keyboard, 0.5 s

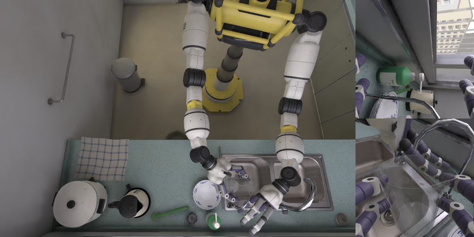R 350 1268 -48, 71 46 -53, -58 -5 -82, 104, tips 30 -66 235, 29 63 234, -29 61 234, -29 -64 234. L 362 1200 -211, -71 22 -67, -22 -97 -8, 202, tips 29 117 235, 29 -117 235, -29 -117 235, -29 117 235. Camera 1389, -1 96 29, 100 1 0

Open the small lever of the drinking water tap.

R> x15 L> d4 f3 w36 k7 e4 j3
